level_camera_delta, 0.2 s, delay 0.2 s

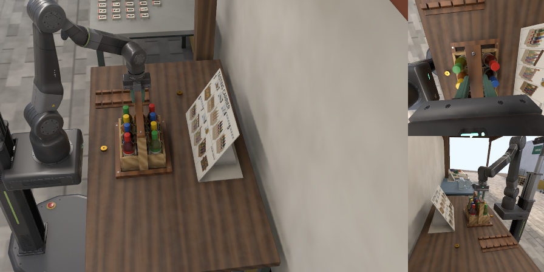R -227 1271 1469, 0 100 0, 99 0 15, 29. Base. Camera 1500, 3 71 70, 100 -4 0

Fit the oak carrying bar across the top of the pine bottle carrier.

R500500500500500500521 B500500500
